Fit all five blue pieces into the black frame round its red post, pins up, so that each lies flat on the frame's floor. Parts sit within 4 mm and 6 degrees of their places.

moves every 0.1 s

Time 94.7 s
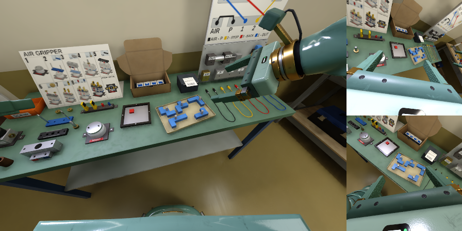C550 R534550323449567553547471583110e621550275 L407550299541548578589460478110e370554192

hold
B502495499
B506483497
B510468495
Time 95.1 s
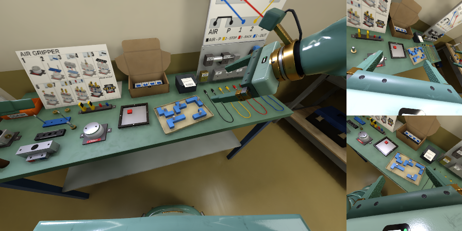C550 R534550323449568553547470583110e621550275 L407551299541547578589459478110e370554192

B514457493
B516452491
R501500500 B515455492
B512464494
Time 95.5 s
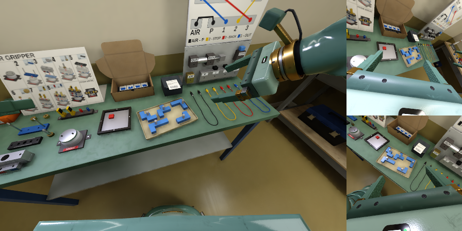C550 R534550323448567553547471583110e619549274 L407550299541548578589460478110e368554191

B506480497
L497500498
hold
hold
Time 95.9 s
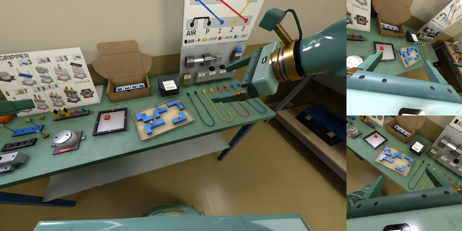C550 R534550323449567553547471583110e622550275 L407550299541548578589460478110e371554192

hold
hold
hold
hold
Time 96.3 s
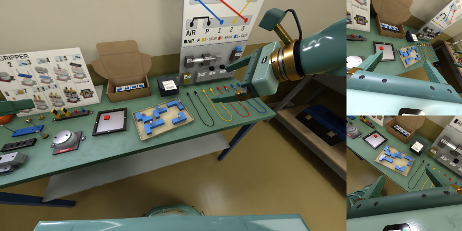C550 R534550323449567553547471583110e622550275 L407550299541548578589460478110e370554192

hold
hold
hold
L500499500
L502499501502501499500
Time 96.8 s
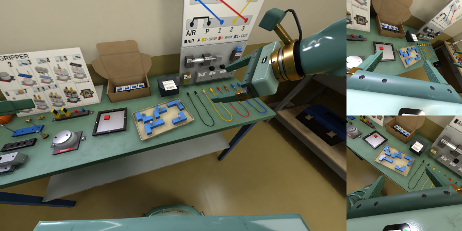C550 R534550323449567553547471583110e622550275 L407550299541547578589460478110e370553192

L505498502503502498500
L507496503505503497500
L509494504506505495500
L511493506508505494500
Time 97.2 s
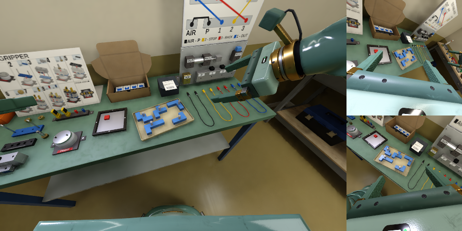C550 R534550323449567553547471583110e621550275 L410548301548539579585457470110e370556193

L512492507510505493500e502516506
L514490507512506492500e503520508
L514487508513506491500e503520510
L515485509514506490500
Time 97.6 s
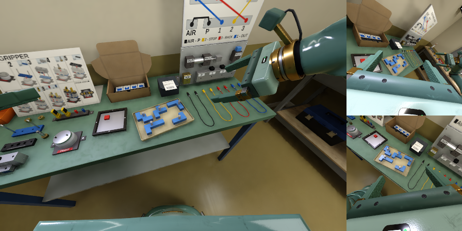C550 R534550323449567553547471583110e621550275 L416544304558519579577454455110e371563196

L515482510515505488500
L514481511516504487500
L513480512517503486500
L512479513517501485500e505524521
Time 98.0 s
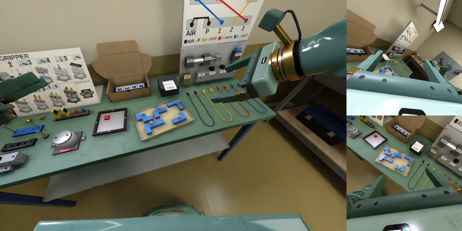C550 R534550323449567553547471583110e621550275 L422536309563489577565452440110e372572203

L511479514516500485500e505522523
L510480515514499485500e506522526
L510482517513497485500e507521529
L511486519510496484500e507520531
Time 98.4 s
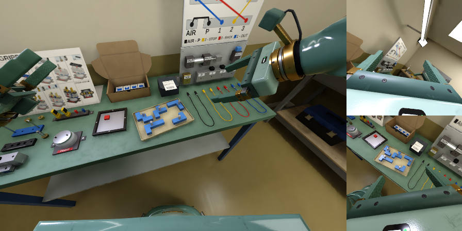C550 R534550323449567553547471583110e621550275 L427528317555460573556452432110e374581214

L512489522507496484500e508518534
L515492525503498484500
L519494527497502482500
L524494528492507480500e509508545
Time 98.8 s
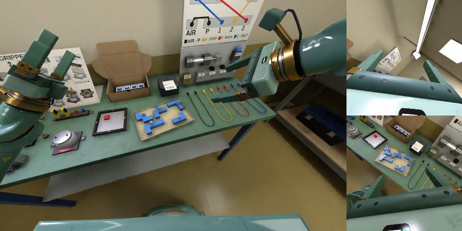C550 R534550323449567553547471583110e621549275 L434525328543447573542440432110e378588230

L529495530489512480500e510504548
L536497530486513482500e511500548
L541502530484511487500e512495548
L549510530482508493500e513491548
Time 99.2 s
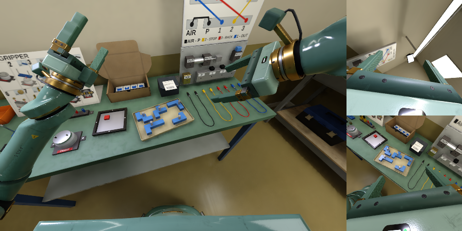C550 R534550323449567553547471583110e621549275 L450525341544452576515421441110e384589251

L557518529481506500500e515486549
L562526524481505508500e515482547
L565533516481505515500e515477546
L563537507482505521500e514473543
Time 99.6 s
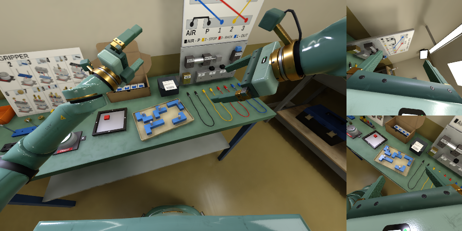C550 R534550323449567553547471583110e621549275 L477536350554480582523410462110e391583270

L559541501484505526500e514468540
L551544496486505529500e514466536
L541546492488505532500e514464533
L530545490491504533500e513464529
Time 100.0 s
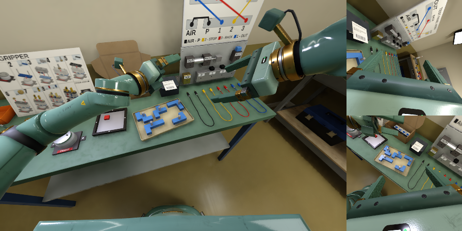C550 R534550323449567553547471583110e621549275 L497555348559519578558423475110e398570286

L519543490493504533500e512464524
L509539491495503533500e512465520
L500535492496503532500e511466517
L493530494497502530500e510468514
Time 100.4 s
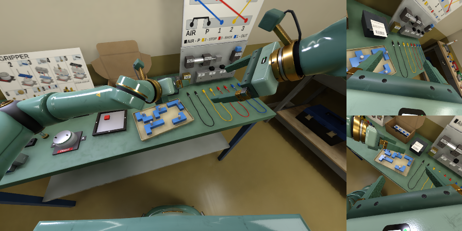C550 R534550323449567553547471583110e621550275 L500571344546548574586456475110e403556295

L488525496498501527500e509471511
L486520498499501525500e508474509
L485515499499500522500e507478507
L486511500499500518500e506481505
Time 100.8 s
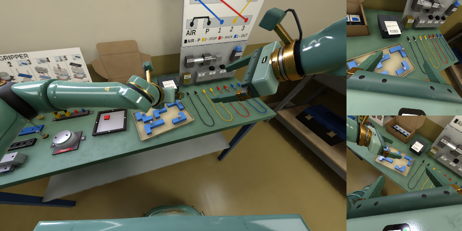C550 R534550323449567553547471583110e621550275 L495579344528562573596487474110e406545298

L487508500499500514500e504485503
L490505500500500510500e503489502
L494502499500500506500
hold
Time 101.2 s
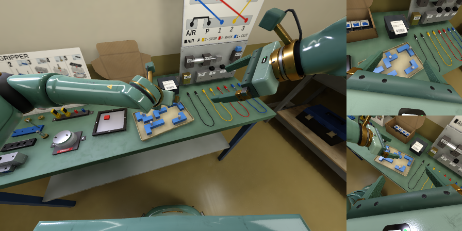C550 R534550323449567553547471583110e621550275 L491581344520565573596500474110e407541299

hold
L500500500
hold
hold
L503502500500504500500
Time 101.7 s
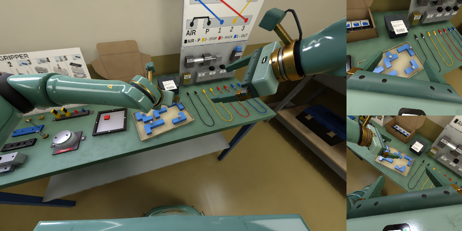C550 R534550323449567553547471583110e621550275 L491581344520565573596500474110e407541299

L506505501500510500491
L510509502500517500500
L512513502499523500485
L514516502499527500500
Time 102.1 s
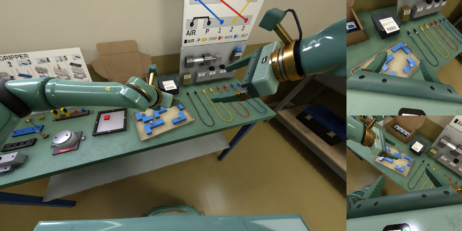C550 R534550323449567553547471583110e621550275 L495585345535566566588500453086e404543297

L514518501500530500482
L513519499500532500500
L512519498500531500500
L508511500500521499500e501480502
